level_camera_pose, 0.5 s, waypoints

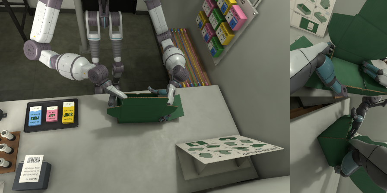R 2 952 423, 4 58 -81, 100 2 6, 25, tips 22 39 151, 30 85 154, 6 84 154. L 201 950 499, -81 55 -22, -35 -14 93, 119, tips 24 45 129, 33 -162 130, 6 -159 132. Base. Camera 1005, 14 86 50, 99 -16 0
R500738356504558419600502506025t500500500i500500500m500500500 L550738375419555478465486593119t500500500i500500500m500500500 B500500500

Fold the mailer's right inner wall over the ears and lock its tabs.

R500740355502557418600504505000t501511497i499488498m500493499 L550739375419554478466487593119t495496503i498504503
